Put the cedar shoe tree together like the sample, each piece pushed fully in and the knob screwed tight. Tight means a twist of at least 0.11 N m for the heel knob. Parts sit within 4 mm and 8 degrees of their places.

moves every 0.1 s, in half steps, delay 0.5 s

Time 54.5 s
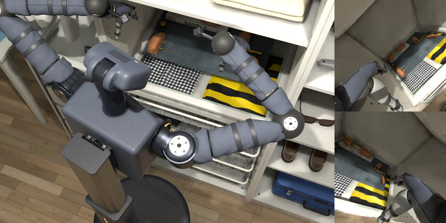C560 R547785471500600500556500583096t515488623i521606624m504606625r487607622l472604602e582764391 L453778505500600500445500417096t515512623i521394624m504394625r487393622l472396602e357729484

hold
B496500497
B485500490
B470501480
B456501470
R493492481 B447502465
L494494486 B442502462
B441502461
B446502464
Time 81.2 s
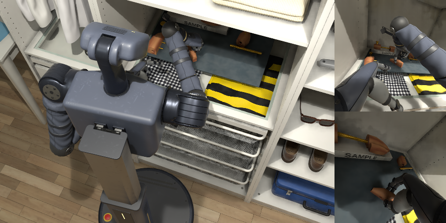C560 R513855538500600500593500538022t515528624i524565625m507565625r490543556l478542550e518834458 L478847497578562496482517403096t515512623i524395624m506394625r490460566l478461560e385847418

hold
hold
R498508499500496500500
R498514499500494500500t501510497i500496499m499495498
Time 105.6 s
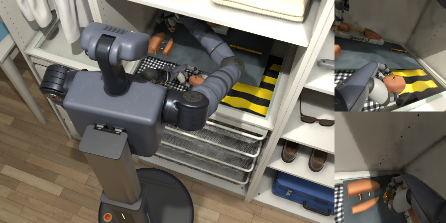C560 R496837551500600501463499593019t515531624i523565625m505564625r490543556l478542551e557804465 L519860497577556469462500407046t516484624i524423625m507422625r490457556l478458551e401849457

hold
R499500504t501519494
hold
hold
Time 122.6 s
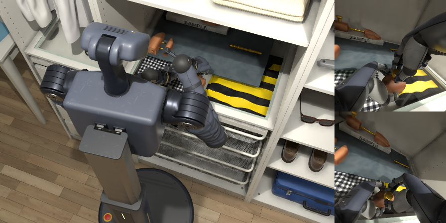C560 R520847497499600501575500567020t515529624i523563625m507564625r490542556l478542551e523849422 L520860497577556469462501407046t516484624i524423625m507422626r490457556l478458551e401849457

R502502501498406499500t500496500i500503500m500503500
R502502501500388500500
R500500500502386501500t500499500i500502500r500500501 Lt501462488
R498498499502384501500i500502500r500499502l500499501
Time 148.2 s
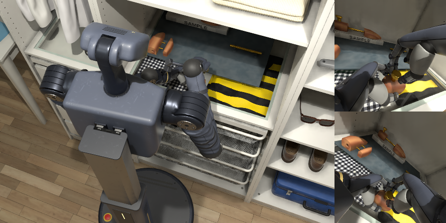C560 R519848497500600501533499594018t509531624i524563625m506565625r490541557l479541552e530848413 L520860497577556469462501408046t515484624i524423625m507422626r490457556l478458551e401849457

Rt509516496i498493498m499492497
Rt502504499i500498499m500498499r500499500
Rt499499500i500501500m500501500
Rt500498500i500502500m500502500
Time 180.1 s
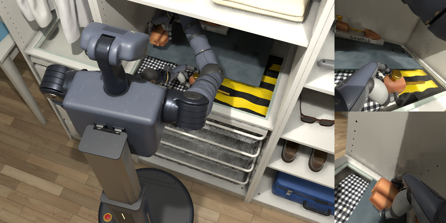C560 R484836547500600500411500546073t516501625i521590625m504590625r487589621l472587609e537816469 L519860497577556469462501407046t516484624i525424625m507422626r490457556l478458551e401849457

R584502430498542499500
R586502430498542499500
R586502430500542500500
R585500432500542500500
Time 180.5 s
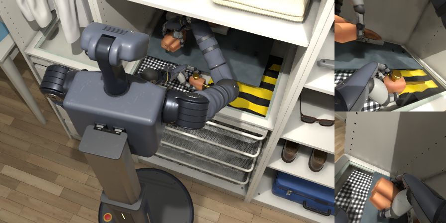C560 R501834533500600500429499570073t516501625i521590625m504590625r488589621l472587609e552823452 L520860497577556469462501407046t516484624i525424625m507422626r490457556l478458551e401849457

R583500432498542499500
R583502432498542499500e530492407
R583502432498542501500e525490403
R586502430498542499500e521484402
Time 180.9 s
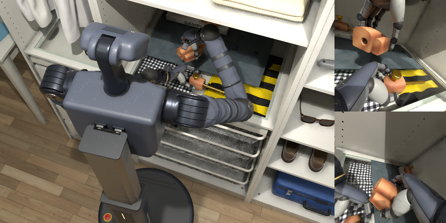C560 R519835517500600501454499589073t515501625i521590625m504590625r488589621l472587609e563826433 L520860497577556469462501407046t516484624i525424625m507422625r490457556l478458551e401849457

R586502430498542499500e517482403
R585502432498542499500e507482407
R585500432498542499500e495488412
R585504434498540499500
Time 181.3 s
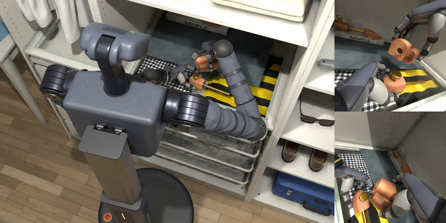C560 R536834502500600501483499599073t515501625i521590625m504590625r488589621l472587609e570824412 L520860497577556469462501407046t516484624i525424625m507422625r490457556l478458551e401848457

R578516436498538499500 L501504498
R569530446500534500500 L501500498
R547552465498522499500 L500496500
R524568482498512499500 L500492500t503462488i497520495m499520493
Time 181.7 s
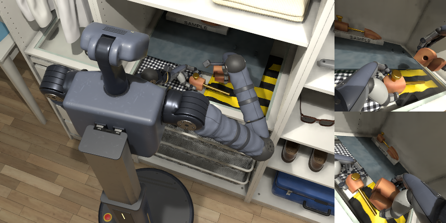C560 R554834487500600501515499599073t515501625i521590625m504590625r488589621l472587609e571821391 L520860497577556469462501407046t516484624i525424625m507422625r490457556l478458551e401849457

R508576492 L500490500
R501574498 L500488500
R500566500r500495500
R501554498
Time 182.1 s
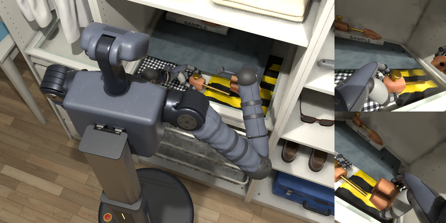C560 R569839475500600501540499592073t515501625i521590625m504590625r488589621l472587609e564823377 L520860497577556469462500407046t515484624i525424625m507422626r490457556l478458551e401849457

R501530498 L498498499
R498508499
hold
hold
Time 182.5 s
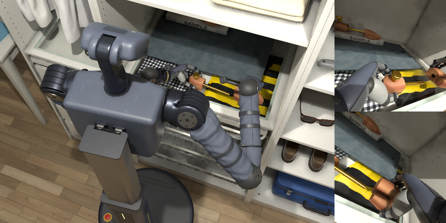C560 R571854473500600500542500591073t515501625i521590625m504590625r488589621l472587609e557827373 L520858497577556469462500407046t515484624i524424625m506422625r490457556l478458551e401849457

hold
hold
L500498500
hold
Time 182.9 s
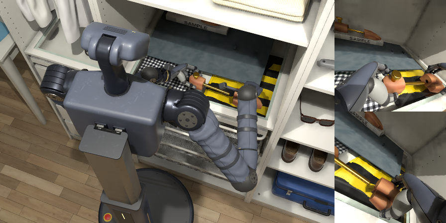C560 R571860473500600500542500591073t515501625i521590625m504590625r487589621l472587609e555828372 L520858497577556469462500407046t515484624i524424625m506422625r490457556l478458551e401849457

hold
Lt505461488
hold
hold
R498498499
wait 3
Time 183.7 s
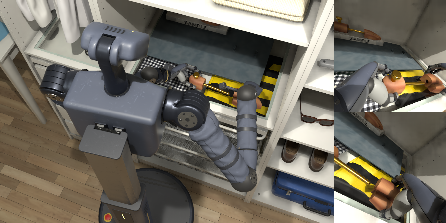C560 R571860473500600500542500591073t515501625i521590625m504590625r487589621l472587609e555828372 L520858497577556469462500407046t515484624i524424625m506422625r490457556l478458551e401849457

R500498500
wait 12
Lt503461488
hold
hold
hold
hold
hold
hold
hold
hold
hold
hold
Rm501492500
R498498499
R488502505498498499500
R479504509 L500496500
R478502511498498499500
R481500507
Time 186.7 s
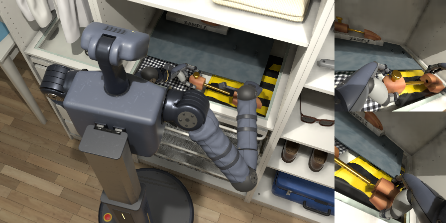C560 R571860473500600500542500591073t515501625i521590625m504590625r487589621l472587609e555828372 L520858497577556469462500407046t516484624i524424625m506422625r490457556l478458551e401849457

R484498506
R486498505 Lt502461488
hold
R496500501 L498500499
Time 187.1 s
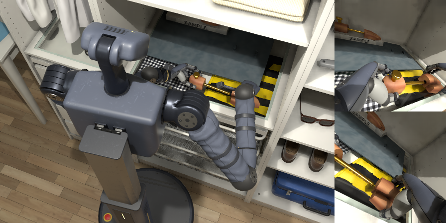C560 R568860475500600499541501591073t515501625i521590625m504590626r487589621l472587609e555829374 L520858497577556469462500407046t516484624i524424625m506422625r490457556l478458551e401849457

hold
hold
hold
hold
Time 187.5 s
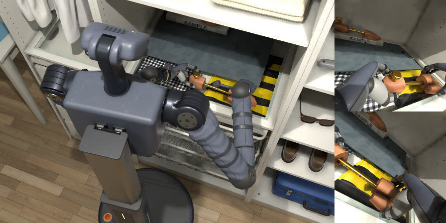C560 R565860476500600499541501591073t515501625i521590625m504590626r487589621l472587609e554830376 L520858497577556469462500407046t515484624i524424625m506422625r490457556l478458551e401849457

hold
R491498504 L500502500
R484498506 L500504500
R479498509 L498506499
R479498509 L498506499
R479500509 L498506499
R481500507499500502500 L500506500
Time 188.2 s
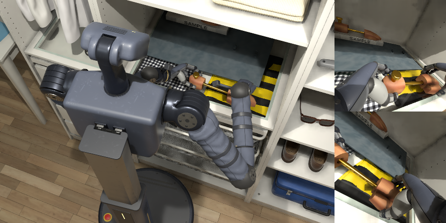C560 R565860476500600499541501591073t515501625i521590625m504590626r487589621l472587609e554831376 L520858497577556469462500407046t514484624i524424625m506422625r490457556l478458551e401849457

R491500504
R498500499m500491499 L501500498
Rt502529499
Lt505461488m500520494
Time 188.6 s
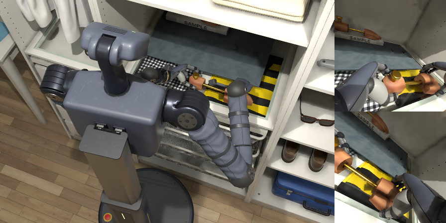C560 R561860478500600499541501591073t515501625i521590625m504590626r487589621l472587609e553832378 L520859497577556469462500407046t514484624i524424625m506422625r490457556l478458551e401849457

hold
Rm500492499
hold
hold
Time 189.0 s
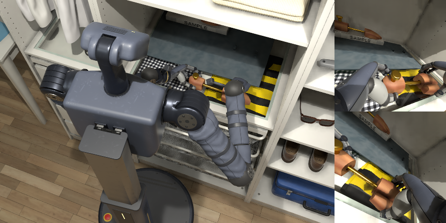C560 R559861478499600499541501591073t514501625i521590625m504590625r487589621l472587609e553833379 L519860497577556469463500407046t514484624i524424625m506422625r490457556l478458551e401849457

hold
Rt502529499
hold
hold
hold
hold
hold
Rt502529499
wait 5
Rt502529499
hold
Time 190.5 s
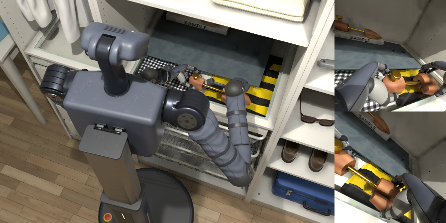C560 R559861478499600499541501591073t515501625i520590625m504590625r487589621l472587609e553833379 L519860497577556469463500407046t515484624i524424625m506422625r490457556l478458551e401849457

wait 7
Rt502529499
hold
hold
R498500499502502501500
Rt501515501i500492500m500496500r500498500 Lt503479496i498510499m500510498
R498498499500502500500t499500500i500499500m500500501r500500501 Lt500499500i500500501m500501500
Rt500499500i500502500m500502500r500502500l500502500 Lt500501500i500499500m500499500
Rt500498500i500503500m500503500r500503500 L501502498t500502500i500498500m500498500
R500500500t501497500i500504500m500504499r500504500l500503500 Lt500503500i500497500m500497500
Rt501493499i500509500m500510499r500512500l500510496 Lt500508500i500492500m500493500r500501502l500501501
Rt500489498i500510500m500513500r500511500l500515493 L500500500t500512500i500487500m500487500r500504504l500500503
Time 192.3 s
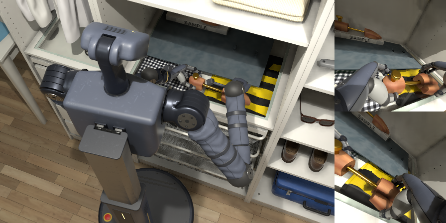C560 R559861478499600499542501591075t515500625i520590625m504590626r487589622l472587609e552833379 L519860497577556469463500407048t515485624i523423626m506421626r490457556l478458551e401849457

Rt500493498r500509500l500511495 Lt501509500i500491500m500491500r500501505l500501503
Rt500497499i500505499r500506500l500506497 Lt501504500m500497500r500501503l501502506
Rl500502499 Lr500499504
Lt500499500l500500503
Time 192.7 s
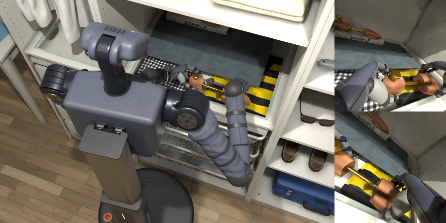C560 R559860478499600499543501591083t515497625i520594625m504594625r487593622l472590609e552833379 L520860497577556469462500407054t514488624i524420626m506418626r490457556l478458551e401849457

Lr500499503l500500502
Lr500500502
hold
R498488499 L498490501r500501501
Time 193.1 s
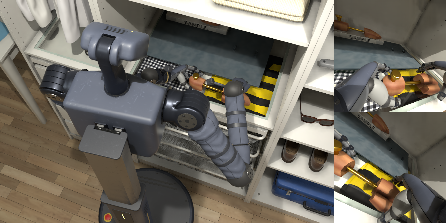C560 R559860478499600499543501591096t515488623i521605624m504606626r487606622l472604603e552833379 L520860497577556469462500407074t515498625i524409626m506409626r490459561l478460556e401849457

R499470498 L491472504r500501501
R500446500 L487450503
R502424509 L485430502
R507422519 L482420491e490492528
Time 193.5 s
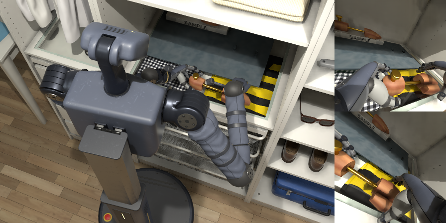C560 R559860478499600499543501590096t515488623i521605624m504606626r487607622l472604602e552833379 L520860497577556469462500407073t515497625i524409626m506409626r490459565l478461559e401849457

R511438526 L475420470e479492530
R509460521 L470432458e476494518
R504480509 L472448459e477492516
L481468470e483492518
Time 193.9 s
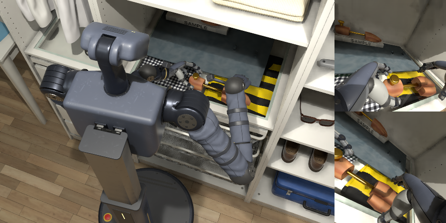C560 R559850479499600500543501590096t515488623i521605624m504606626r487607622l472604602e557832383 L517850498577556469463500407073t515497625i524409626m506409626r490460566l478461559e401848458

L492486485
hold
hold
hold
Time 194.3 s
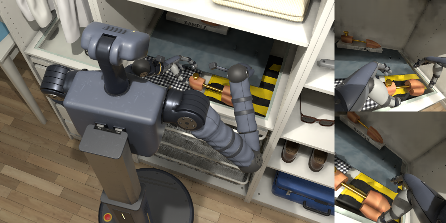C560 R561840483499600499543501591096t515488623i521605624m504606626r487607622l472604602e562830391 L511836491577556469463500407073t515497625i524409626m506409626r490460566l478461559e396847463

hold
hold
hold
hold
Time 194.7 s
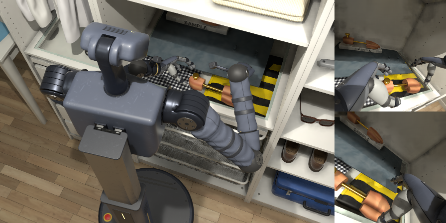C560 R561840483499600499543501590096t515488623i521605624m504606626r487607622l472604602e562830391 L511834489577556469463500407073t515497625i524409626m506409626r490460566l478461559e395846464

R499502502
R499502502
hold
R500500500
hold
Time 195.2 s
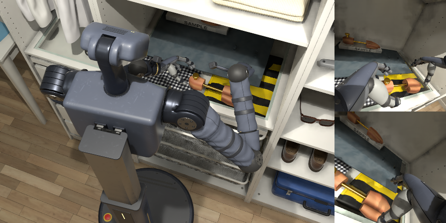C560 R561840483499600499543501590096t515488623i521605624m504606626r487607622l472604602e562830391 L510834489577556469462500407073t515497625i524409626m506409626r490460566l478461559e395846464

hold
hold
hold
hold
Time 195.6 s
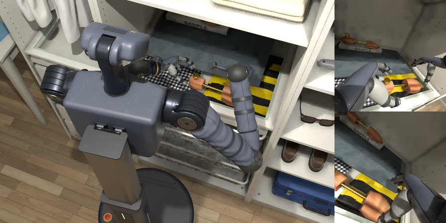C560 R561841483499600499543501590096t515488623i521605624m504606626r487607622l472604602e562830391 L510834489577556469462500407073t515497625i524409626m506409626r490460566l478461559e395846464

hold
hold
hold
hold
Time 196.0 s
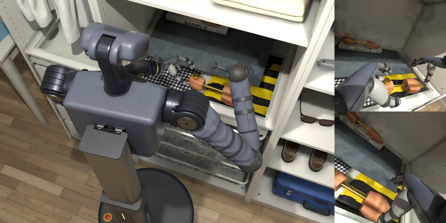C560 R561841483499600499543501590096t515488623i521605624m504606626r487607622l472604602e562830391 L510834489577556469462500407073t515497625i524409626m506409626r490460566l478461559e395846464

hold
hold
hold
hold
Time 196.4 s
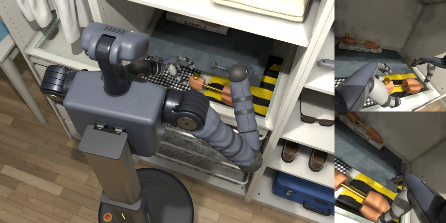C560 R561841483499600499543501590096t515488623i521605624m504606626r487607622l472604602e562830391 L510834489577556469462500407073t515497625i524409626m506409626r490460566l478461559e395846464

done
